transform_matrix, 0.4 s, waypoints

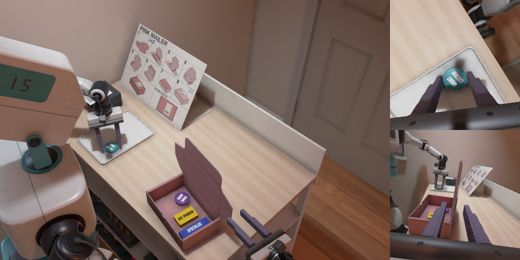R 523 -231 171, -8 99 -14, 100 8 0, 40. L 330 367 22, -3 -14 -99, -98 18 0, 58. Base. Camera 62 -796 1274, 34 61 -71, 87 -49 0
right matrix: -0.010 0.997 -0.081 0.523 0.142 0.081 0.987 -0.231 0.990 -0.002 -0.142 0.171; gripper: 0.040
left matrix: -0.179 -0.984 -0.029 0.330 -0.974 0.181 -0.135 0.367 0.138 0.004 -0.990 0.022; gripper: 0.058
base: 0.000 0.000 0.000

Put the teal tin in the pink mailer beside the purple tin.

right matrix: -0.010 0.997 -0.080 0.523 0.142 0.081 0.987 -0.231 0.990 -0.002 -0.142 0.171
left matrix: -0.187 -0.982 -0.028 0.330 -0.973 0.189 -0.134 0.367 0.137 0.002 -0.991 0.024; gripper: 0.050
